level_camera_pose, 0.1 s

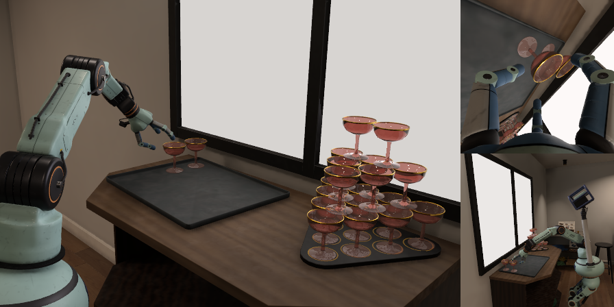R -264 443 1698, 53 77 37, 63 -64 44, 95, tips 0 -32 147, 58 33 147, -58 33 147. Base. Camera 581, 0 28 96, 100 -2 0
R434611675553577537563436544095t500500500i500500500m500500500 B500500500

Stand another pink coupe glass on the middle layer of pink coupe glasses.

R436616676553577537563436544095i501500500
